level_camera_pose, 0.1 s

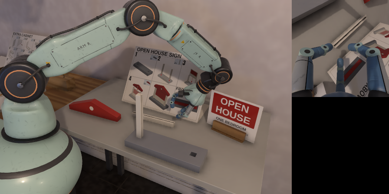R 139 505 849, -51 82 27, 5 -29 96, 42, tips 0 -29 147, 25 15 146, -25 14 147. Base. Camera 595, 0 46 89, 100 0 0
R535626462449582527505471596042t500500500i500500500m500500500 B500500500

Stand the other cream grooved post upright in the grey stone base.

R535627463449582527505471596042
